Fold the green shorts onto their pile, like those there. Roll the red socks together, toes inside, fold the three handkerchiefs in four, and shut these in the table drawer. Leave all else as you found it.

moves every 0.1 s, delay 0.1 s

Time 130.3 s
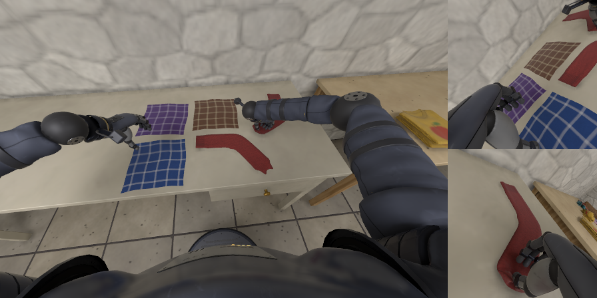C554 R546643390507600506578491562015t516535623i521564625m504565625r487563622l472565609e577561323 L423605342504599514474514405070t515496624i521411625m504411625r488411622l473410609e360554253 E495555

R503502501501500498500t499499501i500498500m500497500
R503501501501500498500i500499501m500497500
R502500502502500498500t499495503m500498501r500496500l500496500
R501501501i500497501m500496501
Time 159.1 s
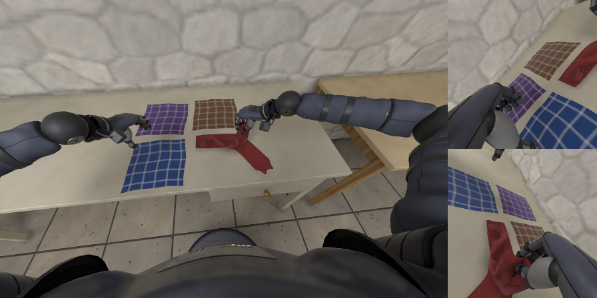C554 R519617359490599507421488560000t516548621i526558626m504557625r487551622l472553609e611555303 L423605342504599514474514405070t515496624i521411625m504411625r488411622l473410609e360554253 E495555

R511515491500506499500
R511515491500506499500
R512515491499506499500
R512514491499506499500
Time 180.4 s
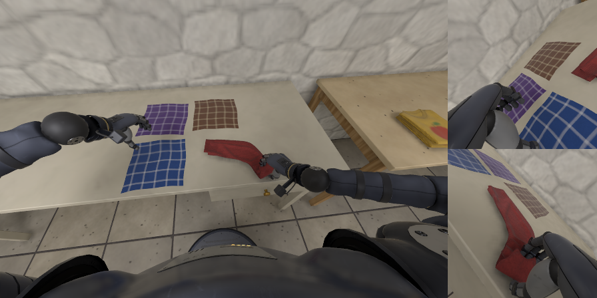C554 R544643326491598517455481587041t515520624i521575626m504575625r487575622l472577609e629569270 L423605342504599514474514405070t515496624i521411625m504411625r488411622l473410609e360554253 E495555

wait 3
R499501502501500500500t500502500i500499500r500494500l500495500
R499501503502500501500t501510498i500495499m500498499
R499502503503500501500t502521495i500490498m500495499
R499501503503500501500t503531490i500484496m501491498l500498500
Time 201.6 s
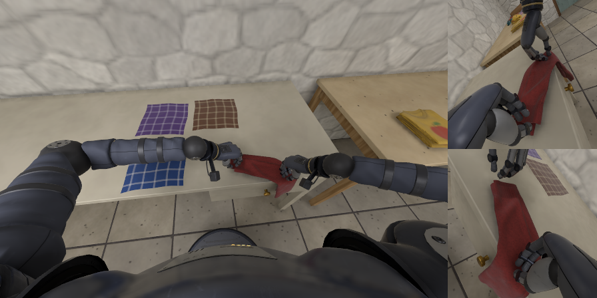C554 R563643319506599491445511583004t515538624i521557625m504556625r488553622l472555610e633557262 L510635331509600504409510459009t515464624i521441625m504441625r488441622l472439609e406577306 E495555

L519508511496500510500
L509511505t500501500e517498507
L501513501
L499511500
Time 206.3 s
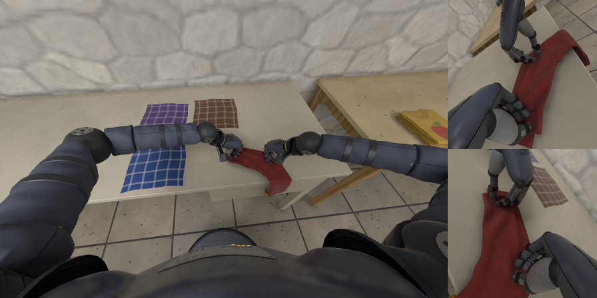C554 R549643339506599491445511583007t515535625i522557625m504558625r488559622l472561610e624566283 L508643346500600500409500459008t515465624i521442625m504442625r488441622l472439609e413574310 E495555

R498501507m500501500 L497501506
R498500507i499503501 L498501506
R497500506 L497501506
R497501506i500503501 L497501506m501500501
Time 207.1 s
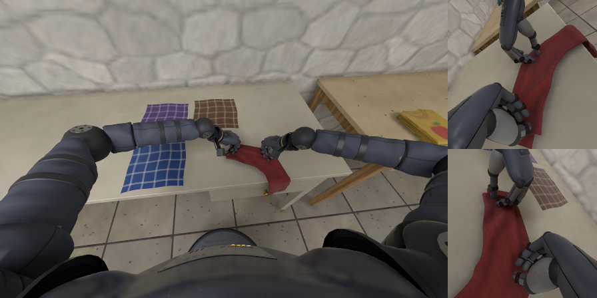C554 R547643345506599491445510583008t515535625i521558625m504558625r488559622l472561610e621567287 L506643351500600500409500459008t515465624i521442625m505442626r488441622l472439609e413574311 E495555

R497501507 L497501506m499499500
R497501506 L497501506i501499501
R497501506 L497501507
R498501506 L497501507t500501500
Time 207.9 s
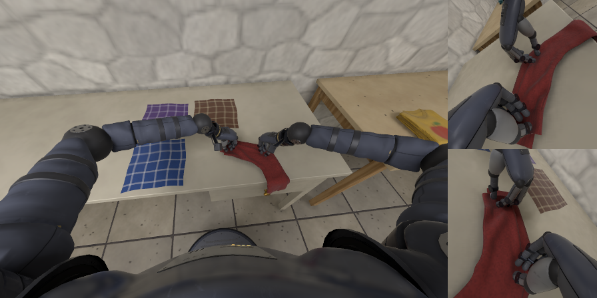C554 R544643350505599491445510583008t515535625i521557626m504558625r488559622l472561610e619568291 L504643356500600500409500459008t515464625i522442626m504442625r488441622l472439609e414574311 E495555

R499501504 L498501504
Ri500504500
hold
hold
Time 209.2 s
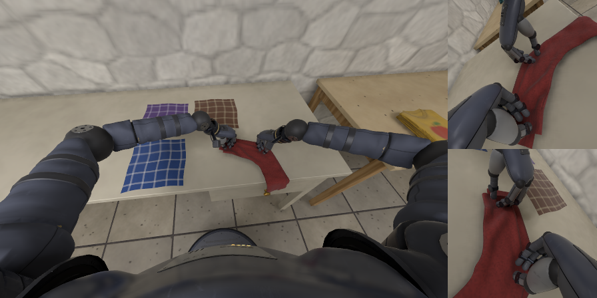C554 R543643353506599491445510583008t515535624i520559625m504559625r488559622l472561610e617569293 L502643359500600500409500459009t516465624i521442625m504442625r488441622l472439609e414574311 E495555

R498501506 L498501506
R498501507 L498501506t499500500
R498499506t500496500i500507501m500504500r500504500l500504500 L498499505
R499491500502501501500i500508501 L496488502501500497500
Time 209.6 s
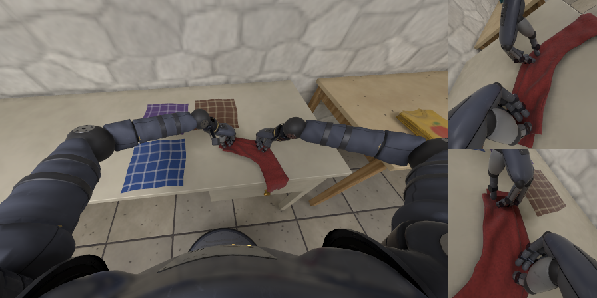C554 R542643355506599491445511583010t515535625i521559626m504559625r488560622l472562610e616569295 L502643361500600500409500459008t515465624i521442625m504442625r488441622l472439609e415574311 E495555

R501483495505503503500i500507501e509492491 L494476499503500494500m501500500e481490496
R501480491506504503500t500494500i500506500m500505500r500505500l500505500 L491473494504500492500
R501482489506503503500t500496500i500501499m500503500r500503500l500503500 L489477491504499491500m500501500
R503488488506503504500t500493500i500503499m500507500r500507500l500507500 L487483488504499490500m499500500
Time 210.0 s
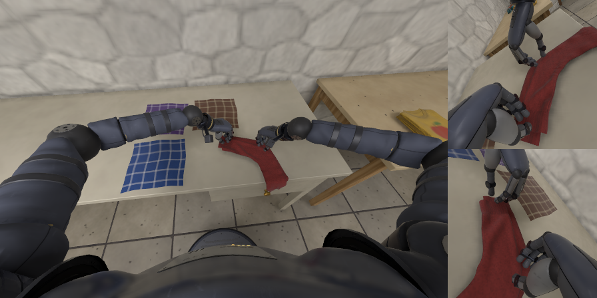C554 R543635353501600499449501586023t515528625i521568626m504565625r488566622l472568610e620566290 L498633360511599505410512459009t515465624i521442625m505442625r488441622l472439609e405571308 E495555

R504493487506503504500t500497500i500501499m500503500r500503500l500503500 L485488486505499490500
R504495485507503504500t500493500i500506500m500507500r500507500l500507500 L483490482505499490500
R505496483507503503500t500497500i500503500m500503500r500503500l500503500 L482491479504499490500
R507497481507503503500t500493500i500507500m500507500r500507500l500507500 L480493477504499491500
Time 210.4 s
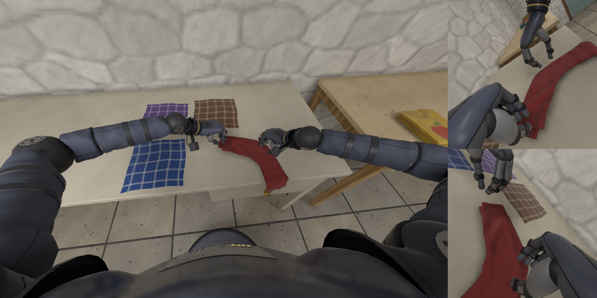C554 R544632346496599509453490588035t515522625i521572625m504572625r488572622l472574610e625566281 L492628353526596513413529459009t515465624i521442625m504442625r488441622l472439609e391573298 E495555

R508497481507503504500t500497500i500503500m500503500r500503500l500503499 L480496475504500492500
R508498481507503504500t500492500i500507500m500507500r500507500l500507499 L480497475503500492500
R508498480506503503500t500497500i500503500m500503500r500503500l500503500 L480497475503499492500
R509498480506503503500t500492500i500507500m500507500r500507500l501505500 L481499475503499493500
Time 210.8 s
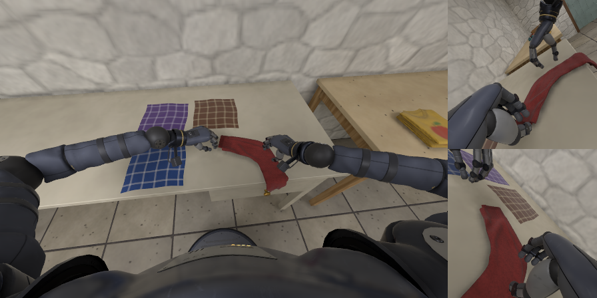C554 R548631338492598520458478588048t515516625i521578625m504578625r488579622l472581609e630564271 L483626342537591518418541460009t515465624i521442625m504442625r488441622l472439609e378574285 E495555

R508499480507503503500t500497500i500503500m500503500r500503500 L482500477503500494500
R507500480507503503500t500492500i500507500m500507500r500508500l501505500 L489500486
R506500480507503503500t500497500i500503500m500503500r500503500l500504500 L497500495500500499500
R506501481507503503500t500492500i500507500m500507500r500507499l500505500
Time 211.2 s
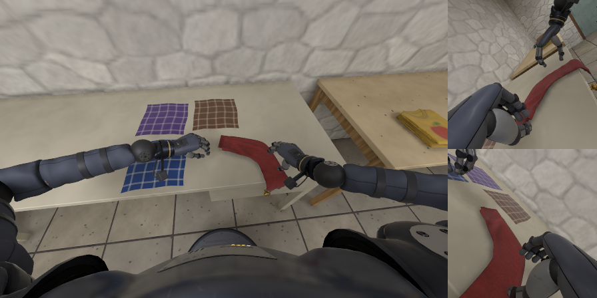C554 R551631330488594531464467587061t515509625i521585625m504585625r487586622l473586609e633561262 L478625336542588521421547461009t515465624i521442625m504442625r488441622l472439609e373573278 E495555

R504501481507503503500t500496500i500503500m500503500r500503499
R503501480507503503500t500494500i500506500m500506500r500506500l500504499
R502502479507502503500l500505498
R502504478507502503500t500495500i500505500m500505500r500505500l500505498
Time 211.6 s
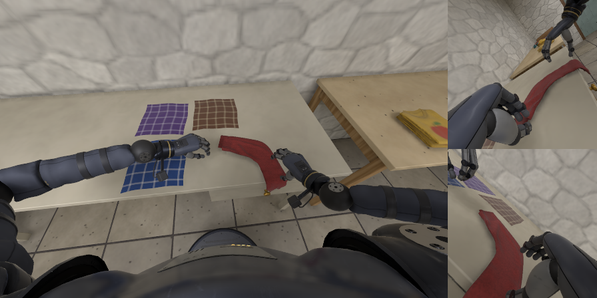C554 R552631321485590541469456585073t515503625i521591625m504591625r487592622l473591609e634559258 L478625336542588521421547461009t515465624i521442625m504442625r488441622l472439609e373573278 E495555

R503506478507502502500t500495500i500504500m500504500r500504500l499505498
R503507479508502502500i500504500m500504500l499505498
R502508481508502503500t501496500i500504500m500504500r500504500l499505498
R501509483507502503500
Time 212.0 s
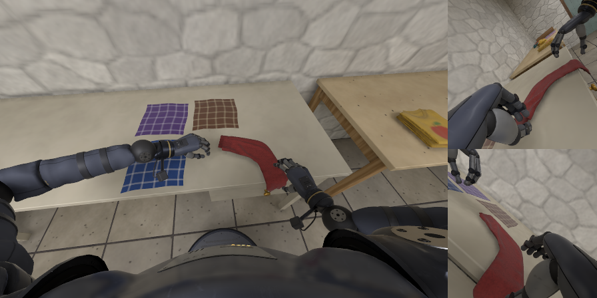C554 R553634312484584552474446580084t515497625i521596626m504596625r487596622l472597606e633562256 L478625336542588521421547461009t515465624i521442625m504442625r488441622l472439609e373573278 E495555

R501510487507502502500t500498500i500502500m500503500r500503500l500503499
R500513492506502502500t500499500
R500516497504502501500
R500520501
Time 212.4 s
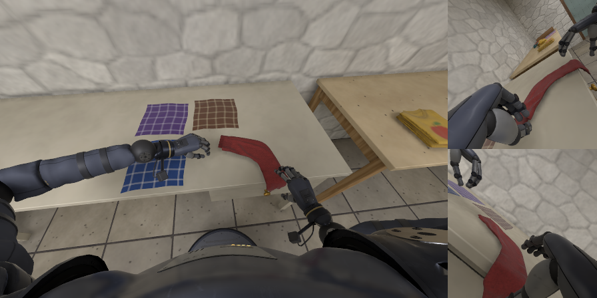C554 R553639309483579559478438576089t515495625i521598625m504599625r487599622l472598606e632569257 L478625336542588521421547461009t515465624i521442625m504442625r488441622l472439609e373573278 E495555

R500521503e495514508
R500513502500500500500
hold
hold
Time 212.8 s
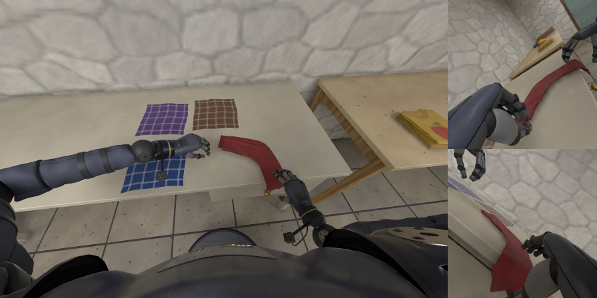C554 R553645310483578560478438575089t515495625i521598625m504599625r487599622l472598606e630573259 L478626336542588521421547461009t515465624i521442625m504442625r488441622l472439609e373573278 E495555

hold
R500500500
R500501501501500500500t500499500i500501500m500501500r500501500l500502499
R499504501504500502500
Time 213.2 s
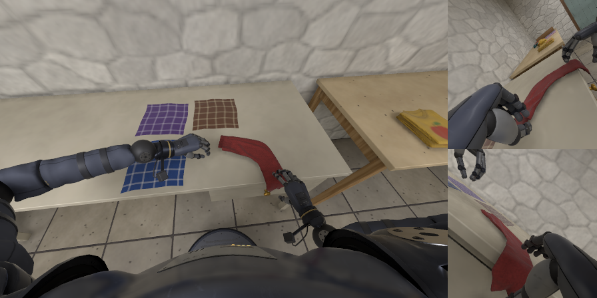C554 R553645310483578560478438575089t515495625i521599625m504599625r487599622l472598606e630573259 L478626336542588521421547461009t515465624i521442625m504442625r488441622l472439609e373573278 E495555

R498507501508500503500t500498500i500502500m500502500r500502500l500502499
R498508502510500503500
R498508503510500503500t500499500i500501500r500502500l500502499
R498509502510500503500
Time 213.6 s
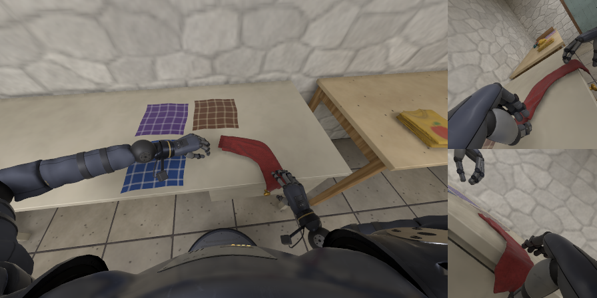C554 R552648311480569570481427566093t515493624i521601625m504601625r487601622l472600605e628581260 L478626336542588521421547461009t515465624i521442625m504442625r488441622l472439609e373573278 E495555

R498509502510500503500t500502500i500498500m500498500r500498500l500499500
R497506506509500502500t500505501i500496501l500499501
R497504509507500502500t500502500i500497500m500497500l500499501
R497503511506500502500t500504501i500498500r500497500l500498501
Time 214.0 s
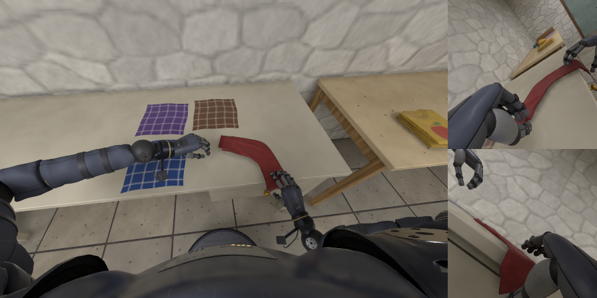C554 R551650314477558578484418555087t515496625i521597626m504599625r487600622l472600605e624588261 L478626336542588521421547461009t515465624i521442625m504442625r488441622l472439609e373573278 E495555

R497503511506500502500t500514502i500493501m500496500r500495500l500496502
R498501507t500502499i500497499
R500499502i500498499m500495500r500496500l500498501
Rt500495498i500499499r500497500
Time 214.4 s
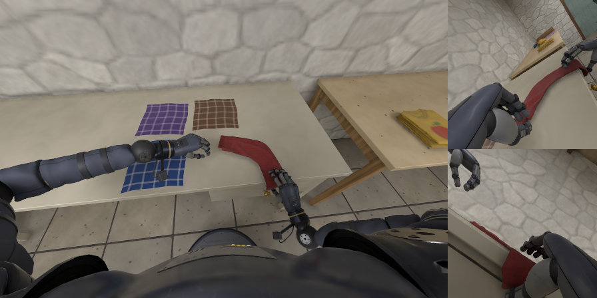C554 R550651317476553581485415551077t515501625i521593625m504594625r487594622l472595607e622590262 L478626336542588521421547461009t515465624i521442625m504442625r488441622l472439609e373573278 E495555

R500498499499500499500t500502499i500497500m500496500r500496500l500497501
Rt500503500m500499500r500494500l500495502
R500498500499500500500t500513501i500493501m500496500r500493500l500494501
R500498500499500500500t500503500i500499500m500499500r500496500l500497501
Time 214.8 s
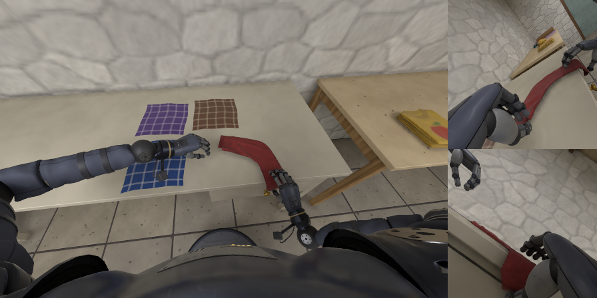C554 R550650317476554581485416552070t515505625i521589626m504590625r487588622l473589609e623589262 L478626336542588521421547461009t515465624i521442625m504442625r488441622l472439609e373573278 E495555

R500498500t500511500i500495500m500497500r500497500l500498500
R500498500499500500500t500500499i500499500m500497500r500499500
Rt500506500i500497500r500497500l500497500
R500499500499500499500t501516498i500490499m500493499r500495500l500495500
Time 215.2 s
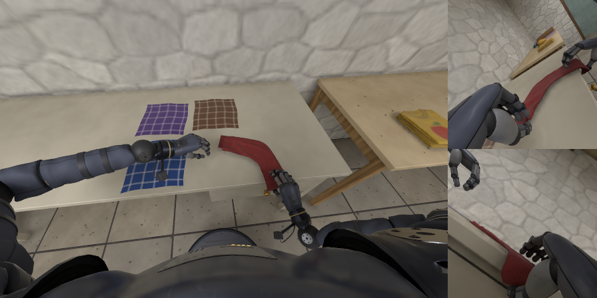C554 R550649317477555580485417553060t515511624i521585626m504587625r487585622l473586609e623588262 L478626336542588521421547461009t515465624i521442625m504442625r488441622l472439609e373573278 E495555

R500498500t500502500i500496500m500495500r500496500l500497500
R500498499499500500500i500498500m500495500
R500498499498500500500t499497500i500499500m500497500r500497500l500498500
R500499499497500499500t500503500m501500500r500495500l500495500
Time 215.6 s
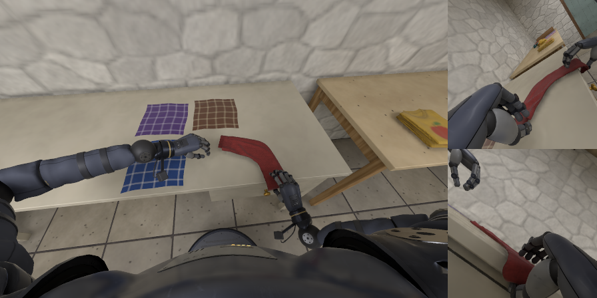C554 R550649316477557579484418555051t515515624i521580625m504580625r487580622l473582609e624587262 L478626336542588521421547461009t515465624i521442625m504442625r488441622l472439609e373573278 E495555

R500498499t501511499i500495500m500499500
R500498499498500500500t500501500i500499500r500496500l500496500
R500499499498500499500t500509499i500494500m500495500r500496500l500496500
R500499499498500499500t499499500i500497500m500497500r500498500l500498500
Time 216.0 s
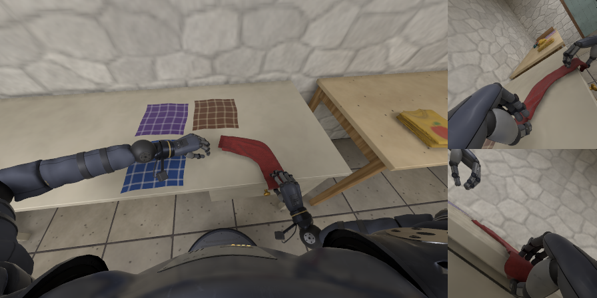C554 R550648316478560577483420558041t515521624i521576625m504579625r487575622l473576609e625586262 L478626336542588521421547461009t515465624i521442625m504442625r488441622l472439609e373573278 E495555

R500498499498500499500t500502500i500495500m500495500r500497500l500497500
R500498499498500500500t500499501m500496500
R500498499498500500500t500502500i500496500m500495500r500496500l500496500
R500498499497500499500t500503500m500496500
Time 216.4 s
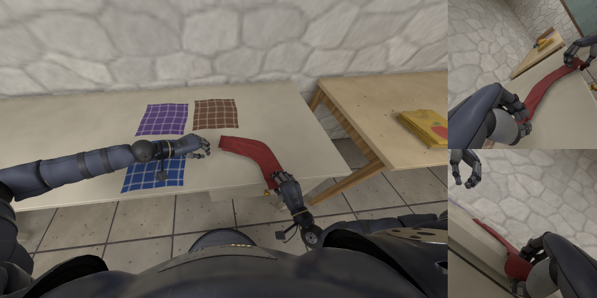C554 R550648315478562575483422560034t515523624i521570625m504573625r488571622l473573609e626584261 L478626336542588521421547461009t515465624i521442625m504442625r488441622l472439609e373573278 E495555

R500498499496500499500t500504500i500496500m500496500r500495500l500496500
R501498499496500499500m500496500l500497500
R500498499496500499500t500503500i500495500m500496500r500495500l500495500
R500498499496500499500t500504500m500496500
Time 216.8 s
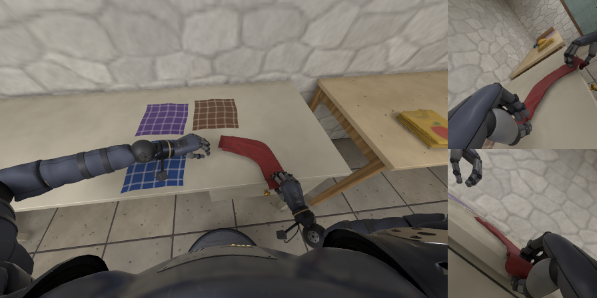C554 R550647315479567572482425564026t515526624i521567625m504568625r488566622l472569609e627582261 L478626336542588521421547461009t515465624i521442625m504442625r488441622l472439609e373573278 E495555

R500499499496500499500i500496500m500496500r500497500l500496500
R500499499498500499500t500504500i500497500m500495500
R501498499499500499500t500509497i500494498m500498499r500495500l500495500
Rt502522493i499486496m500494498r500495500l500495500
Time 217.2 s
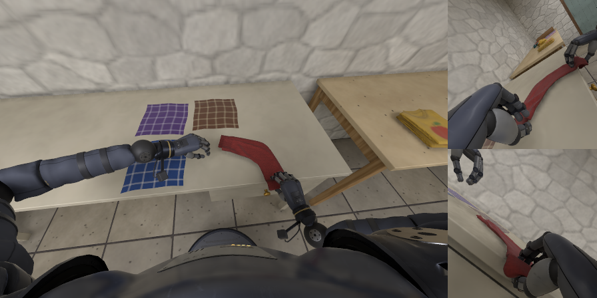C554 R551646314480570568480429567016t515532624i521562625m504563625r488562622l472564609e628580261 L478626336542588521421547461009t515465624i521442625m504442625r488441622l472439609e373573278 E495555

R500499499499500500500t504531486i499481493m500491496r500495500
R500499499t503524489
R500499499498500499500t502517493i500487496m500495499r500498500l500498500
R500499499497500499500t501511496i500489497m500497500r500498500l500498500
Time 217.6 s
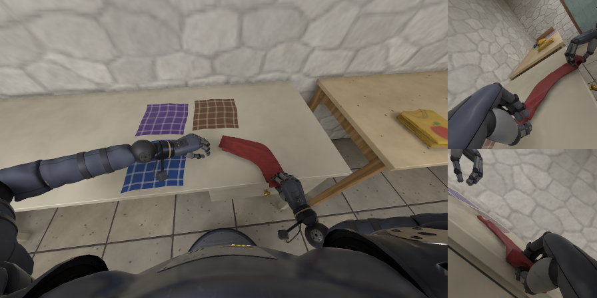C554 R551646314481571567480430569001t517543621i521558625m504559623r487557622l472559609e628579260 L478626336542588521421547461009t515465624i521442625m504442625r488441622l472439609e373573278 E495555

R500498499497500499500t501512495i499488496m501496499r500497500l500497500
R500498500497500499500t501515494i499486495m501494498r500497499l500497500
R500498500497500499500t500509497i499490497m500496499r500497499
R500498500497500499500t500507498
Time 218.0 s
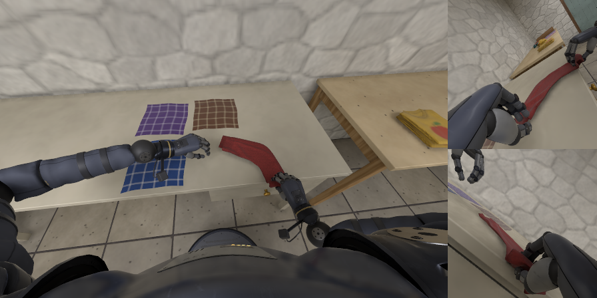C554 R551645314482575564479434572001t517543622i521558625m504558624r487554622l472556609e629577260 L478626336542588521421547461009t515465624i521442625m504442625r488441622l472439609e373573278 E495555

R500498500497500499500r500498500l500499500
Rt500509497
Ri500490497l500499500
hold
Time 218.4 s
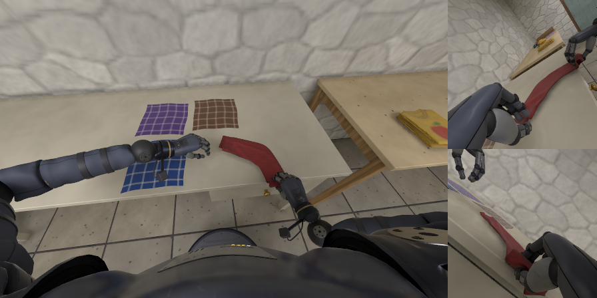C554 R551644313482577562478436573001t516542622i521557626m504557625r487553622l472554609e629576260 L478626336542588521421547461009t515465624i521442625m504442625r488441622l472439609e373573278 E495555

Rr500499500
Rm500496499l500499500
Ri500490496
hold
Rt500510496r500499500
Rt500508497i499491497m501497499 L502500500
R501501499t499505498i499492497m501498499 L512500503499501502500e508502511
R501502498499500500500t499504499i499493498 L522500506498501504500e516508519
R501502498t499501500i500495499m500499500r500501499l500502500 L527501508498501505500
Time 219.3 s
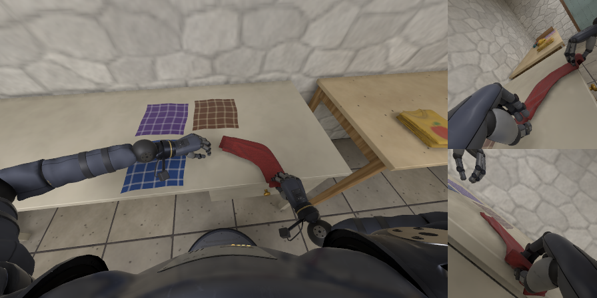C554 R551645313482577562478436573001t516541623i521557626m504557625r487552622l472554609e630576260 L482626337541589519419545461009t515465624i521442625m504442625r488441622l472439609e377575282 E495555

R501502498499500500500t499495501i500501499m500503500r500506500l500506500 L528501508498501505500
R501502498t499492501i500505499m500505500r501507499l500510500 L528500508498501506500
R501502498499500500500t499493501m500503500r500508500l501507500 L528501507498501506500
R501502498t499492501i500507500m500506500r500508500l500508500 L528501507498501505500
